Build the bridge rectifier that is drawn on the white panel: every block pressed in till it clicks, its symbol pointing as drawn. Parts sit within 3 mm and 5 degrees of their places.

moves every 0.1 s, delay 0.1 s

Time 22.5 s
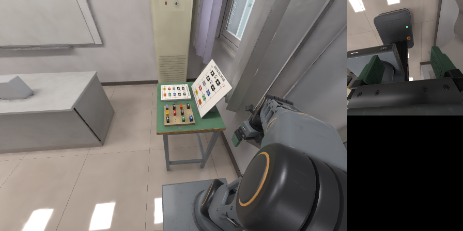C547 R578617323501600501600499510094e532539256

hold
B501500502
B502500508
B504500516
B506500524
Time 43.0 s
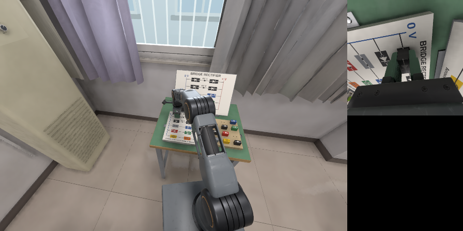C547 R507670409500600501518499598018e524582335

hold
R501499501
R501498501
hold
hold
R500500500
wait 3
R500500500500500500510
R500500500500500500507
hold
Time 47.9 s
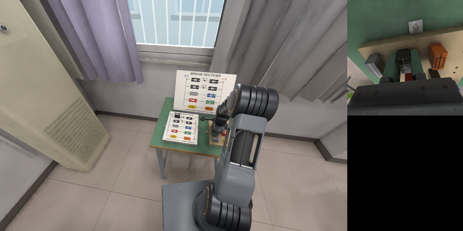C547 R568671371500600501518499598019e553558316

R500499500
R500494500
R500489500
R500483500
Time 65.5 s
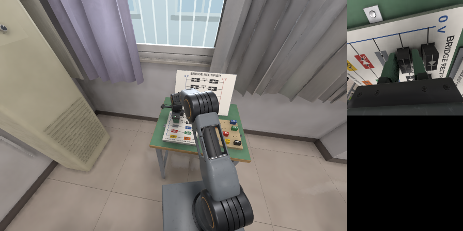C547 R505670398500600501518499598025e523573329

R503484499500500500505
R508478496
R517476491
R530481484
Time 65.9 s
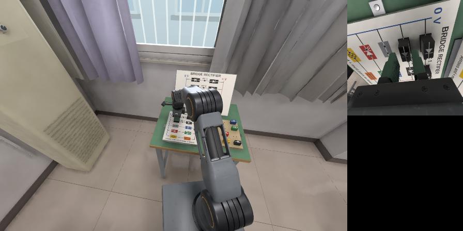C547 R509661396500600501518499598030e526567325

R541488479
R547495477
R548499476
R548500476
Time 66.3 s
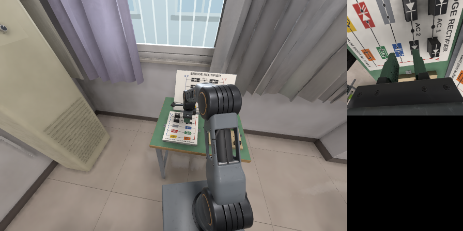C547 R528658387499600501518499598030e534558318

R548500476
R548500476
R548500476
R548500476
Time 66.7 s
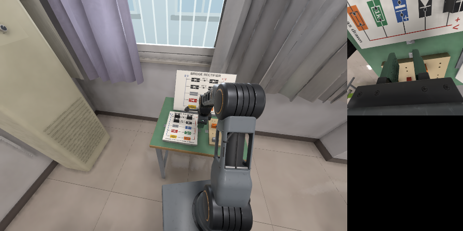C547 R549658376499600501518499598030e543553312

R548500476
R548500476
R549500476
R548500476
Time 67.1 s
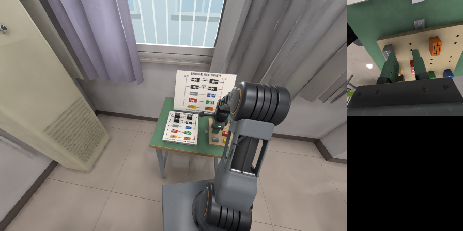C547 R570658366500600501518499598030e551550306

R547500477
R547500478
R544502479
R537506482
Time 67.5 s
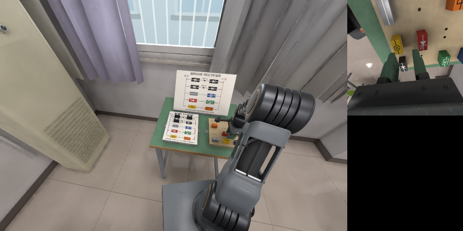C547 R590659356500600501518499598030e559550302

R527510487
R516511493
R508509497
R503505499
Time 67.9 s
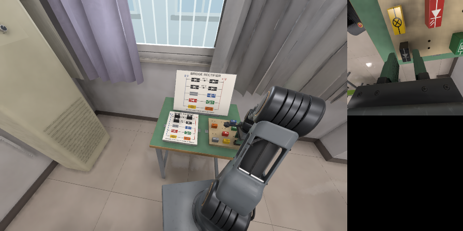C547 R598663352500600501518499598030e564552303

R501502499500499500500
hold
hold
R500504501
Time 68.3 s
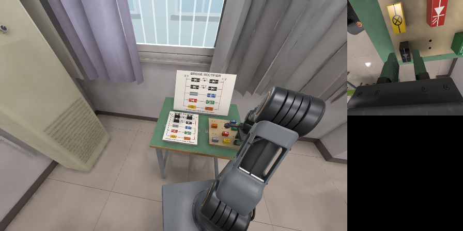C547 R598663352500600501517499599030e565552303

R501508501
R501512501
R500514500500500499500
R500512500
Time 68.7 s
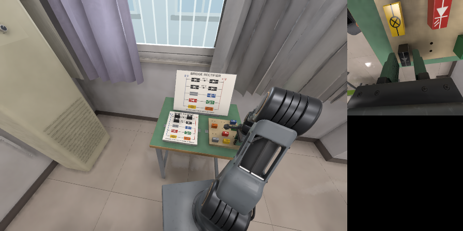C547 R599668352501600501517499599030e566554305

R500509500
R500505500
R500503500
hold
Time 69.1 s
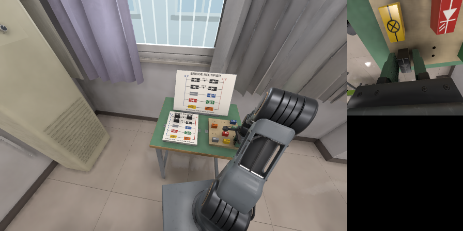C547 R599671352501600501517499599030e567556307

hold
R500500500500500500479
hold
hold
hold
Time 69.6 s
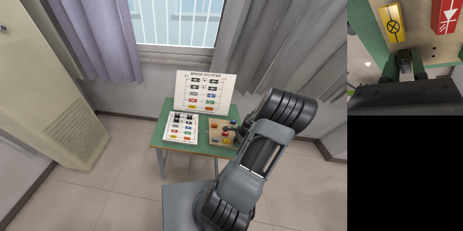C547 R599671352501600501517499599019e567556307

hold
hold
R500499500
R500494500
R500487500
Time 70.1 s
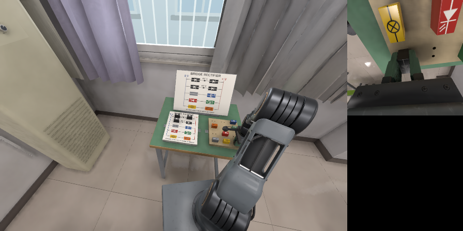C547 R599670352501600501517499599018e567555306

R498478501
R494472503
R483471510
R471474517
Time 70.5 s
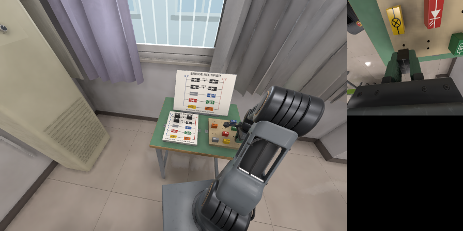C547 R595659354501600501517499599018e561551302

R461483523
R456492526
R455498528
R454500528
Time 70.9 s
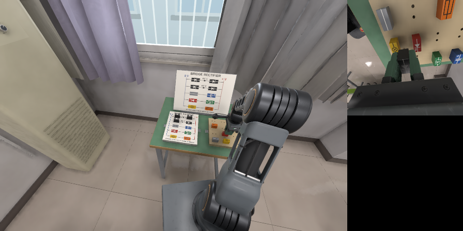C547 R577654365501600501517499599018e553549304

R455500527
R455500527
R454501528
R454501528
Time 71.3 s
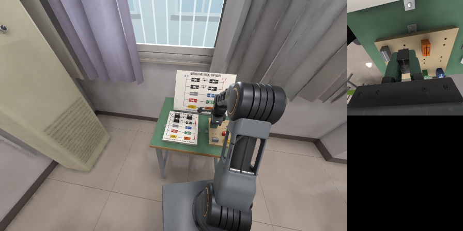C547 R557654376501600501517499599018e546552310

R454500528
R455501527
R456506527
R460511524500500501500
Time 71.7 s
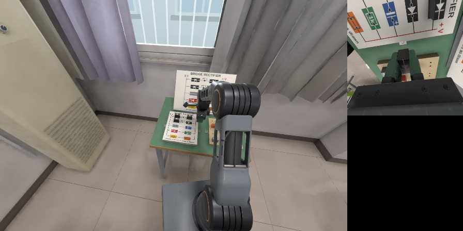C547 R537655388501600501517499599018e538558318

R469517519
R479521513
R490520506
R497516502
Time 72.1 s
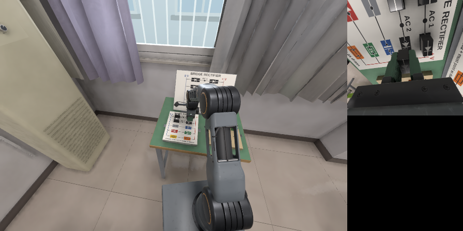C547 R528663394500600500517500599018e534565324

hold
R500503500
R500500500
hold
hold
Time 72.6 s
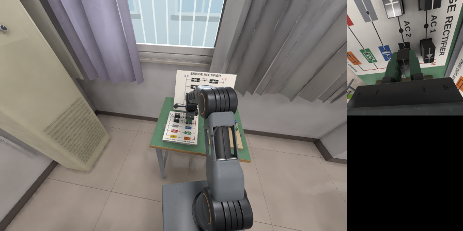C547 R527665394500600501517499599018e534566325

hold
R501501501
R501504501
R500505500
R500505500
R500505500
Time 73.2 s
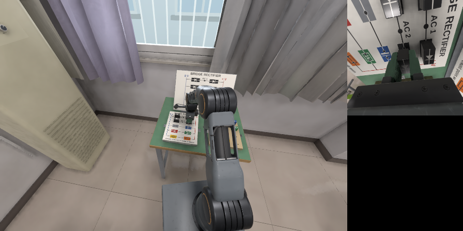C547 R527667394500600501517499599018e534566326

R500506500
R500506500
R500506500
R500505500
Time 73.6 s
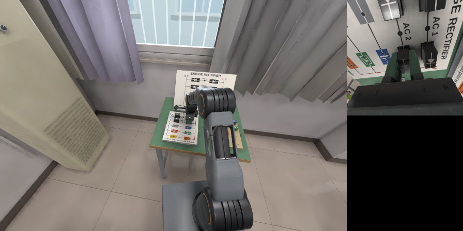C547 R527669394500600501517499599018e534568327

R500505500
R500507500
R500509500
R500511500
